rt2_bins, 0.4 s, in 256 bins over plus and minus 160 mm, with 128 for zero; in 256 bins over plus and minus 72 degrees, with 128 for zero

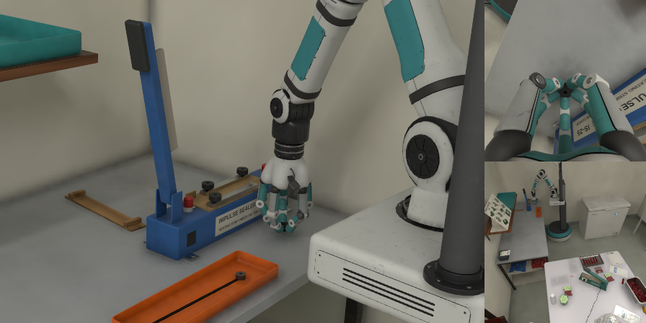R 460 -119 829, 0 0 -100, 99 -16 0, 19, tips 0 -17 145, 17 -6 145, 10 14 145, -11 14 145, -16 -5 144. Base. Camera -454 1107 1498, 61 -72 -33, -75 -66 5

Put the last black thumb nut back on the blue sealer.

0 134 128 162 128 128 202 248 128 128 128 128 128 128 128 128 128 128 128 128 128 127 128 128 128 128
